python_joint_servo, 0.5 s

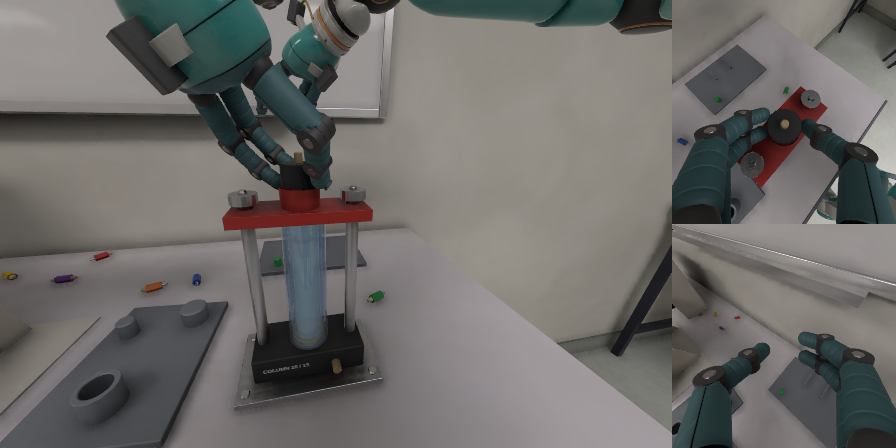R joints 72 87 -50 118 54 -51 145, 591 -287 1103, 83 15 -53, 17 -98 0, 31, tips 0 -24 145, 12 24 147, -12 24 146. L joints 114 33 -86 108 88 -41 113, 370 -184 1026, 9 -61 -79, -99 -15 0, 34, tips 0 27 145, 12 -23 147, -12 -26 146. Torso joints 469. Base. Head -42 21. Camera 177 -62 1059, 70 -62 -36, -67 -75 0
right.servo_j([1.250, 1.523, -0.873, 2.061, 0.950, -0.883, 2.528])
right.gripper.move(0.031)
right.move_thumb(0.000, -0.024, 0.145)
right.move_index(0.012, 0.024, 0.147)
right.move_middle(-0.012, 0.024, 0.146)
left.servo_j([1.997, 0.574, -1.494, 1.882, 1.539, -0.709, 1.974])
left.gripper.move(0.034)
left.move_thumb(0.000, 0.027, 0.145)
left.move_index(0.012, -0.023, 0.147)
left.move_middle(-0.012, -0.026, 0.146)
torso.move(0.469)
base.move(0.000, 0.000, 0.000)
head.move(-0.728, 0.366)

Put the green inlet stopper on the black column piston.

right.gripper.move(0.030)
right.move_thumb(0.000, -0.024, 0.146)
left.servo_j([1.997, 0.574, -1.494, 1.881, 1.540, -0.710, 1.973])
left.gripper.move(0.045)
left.move_thumb(0.000, 0.032, 0.145)
left.move_index(0.012, -0.031, 0.147)
left.move_middle(-0.012, -0.031, 0.146)
head.move(-0.726, 0.366)
